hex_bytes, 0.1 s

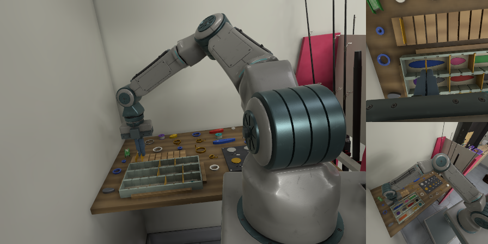R -207 401 787, 1 100 0, 100 -1 1, 1. Base. Camera 485, -4 35 93, 99 12 0

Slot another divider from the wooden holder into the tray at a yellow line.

6D485183180580E7FFFFF800800800
